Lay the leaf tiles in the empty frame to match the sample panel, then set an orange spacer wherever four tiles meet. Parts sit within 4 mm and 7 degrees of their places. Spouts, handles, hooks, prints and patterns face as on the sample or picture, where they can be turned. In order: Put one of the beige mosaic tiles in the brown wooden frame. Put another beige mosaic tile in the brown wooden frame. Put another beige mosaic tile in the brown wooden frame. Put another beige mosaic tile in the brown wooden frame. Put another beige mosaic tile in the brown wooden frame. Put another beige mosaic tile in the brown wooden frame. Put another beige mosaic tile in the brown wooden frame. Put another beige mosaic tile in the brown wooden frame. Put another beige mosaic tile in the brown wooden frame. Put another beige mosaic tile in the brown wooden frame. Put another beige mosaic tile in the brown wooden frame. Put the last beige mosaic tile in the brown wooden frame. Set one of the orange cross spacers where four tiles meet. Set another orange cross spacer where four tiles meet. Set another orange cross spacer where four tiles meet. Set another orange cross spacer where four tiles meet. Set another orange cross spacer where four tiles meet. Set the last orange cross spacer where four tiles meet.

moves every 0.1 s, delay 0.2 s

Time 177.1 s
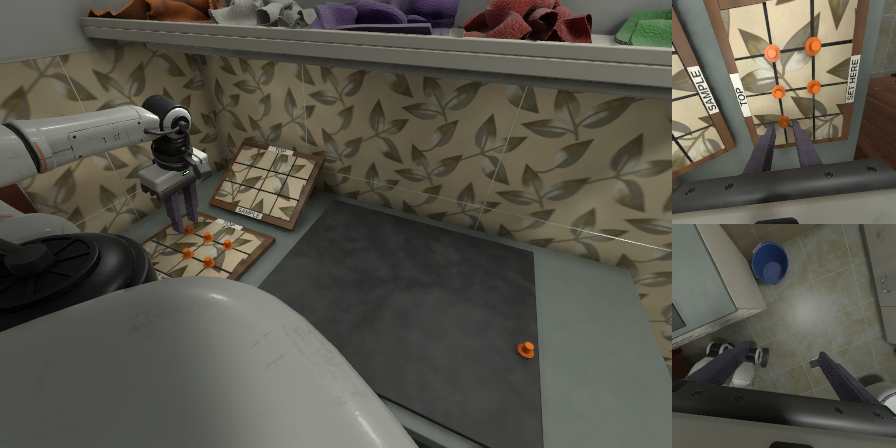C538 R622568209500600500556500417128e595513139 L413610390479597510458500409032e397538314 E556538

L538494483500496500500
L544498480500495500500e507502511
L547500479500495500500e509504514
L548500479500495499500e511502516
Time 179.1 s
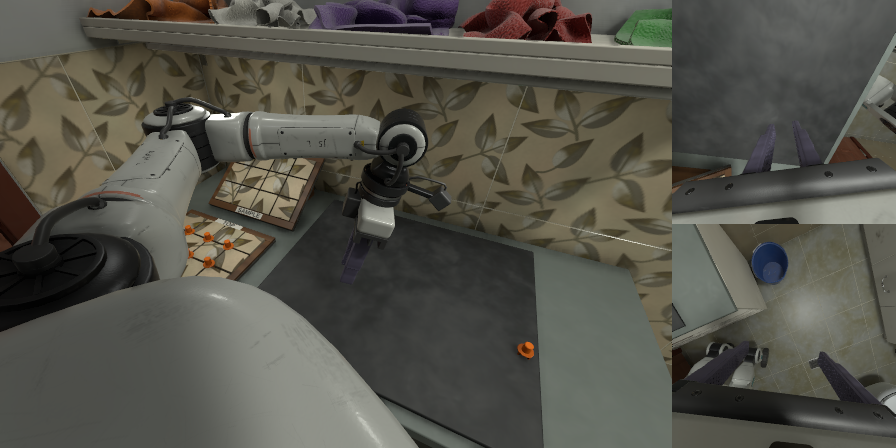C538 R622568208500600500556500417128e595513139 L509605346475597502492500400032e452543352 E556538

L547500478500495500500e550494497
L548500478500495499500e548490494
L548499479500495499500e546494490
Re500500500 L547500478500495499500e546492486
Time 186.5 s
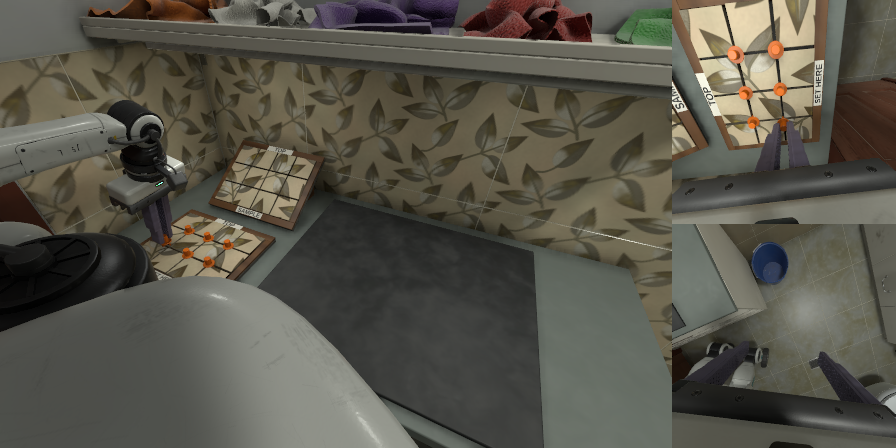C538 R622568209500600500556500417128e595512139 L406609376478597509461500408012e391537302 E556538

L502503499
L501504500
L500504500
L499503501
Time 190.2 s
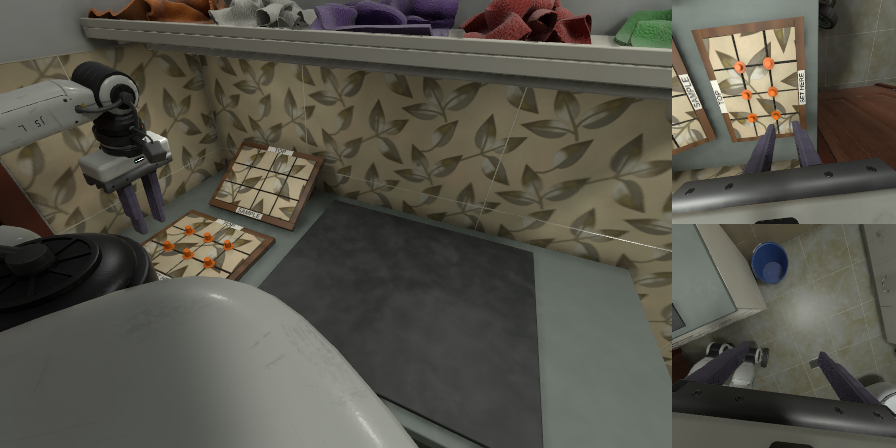C538 R622568208500600500556500417128e595513139 L408593369484598508460501408032e389535295 E556538

L500500500
hold
hold
hold
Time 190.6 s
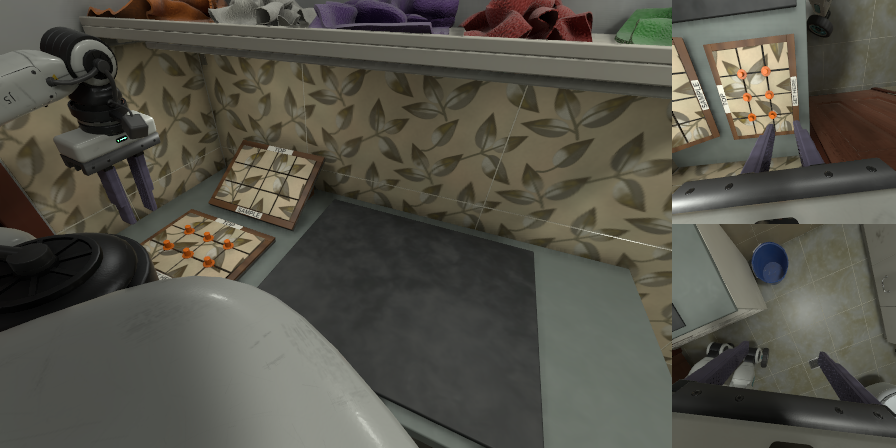C538 R622568208500600500556500417128e595512139 L409585366486599507461501408046e389534294 E556538

hold
hold
hold
hold
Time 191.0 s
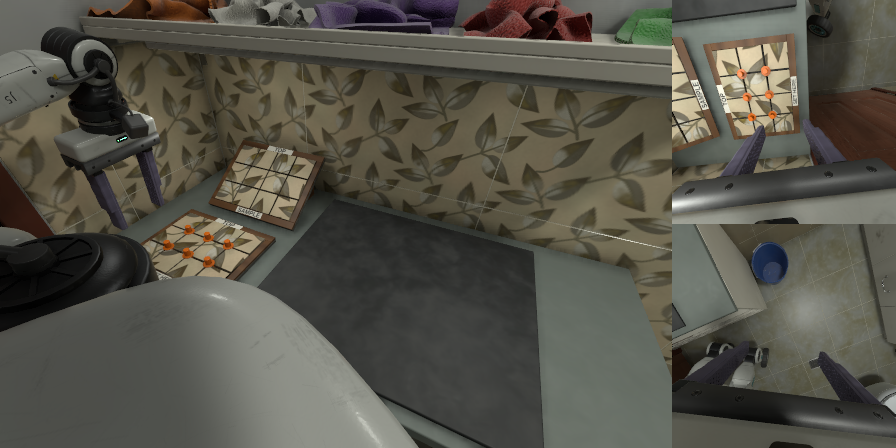C538 R622568209500600500556500417128e595512139 L409585366486599506461500408070e389534294 E556538

hold
hold
hold
hold
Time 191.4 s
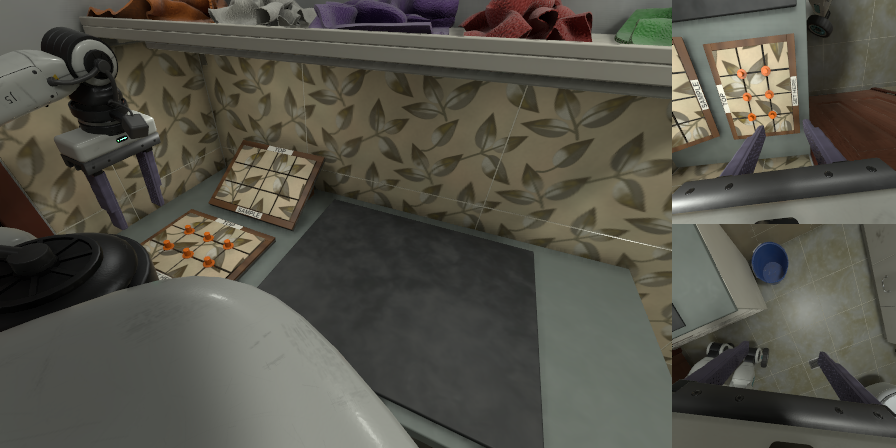C538 R622568208500600500556500417128e595512139 L409585366486599506461500408070e389534294 E556538

hold
hold
hold
hold
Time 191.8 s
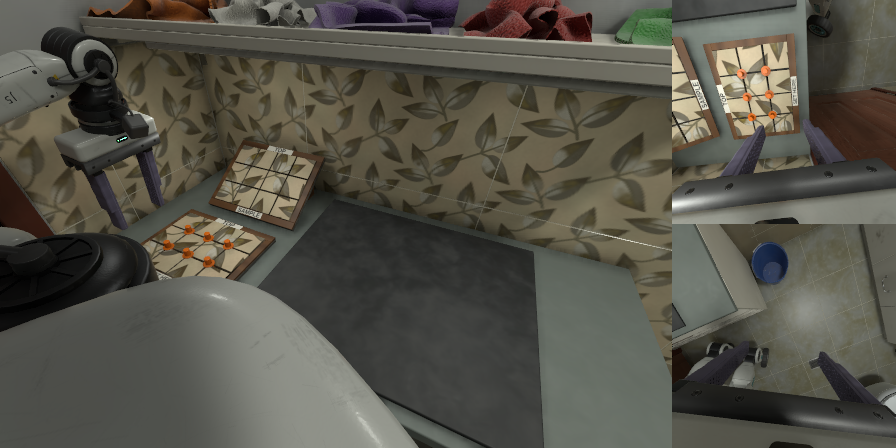C538 R622568208500600500556500417128e595512139 L409585366486599506461500408070e389534294 E556538

done
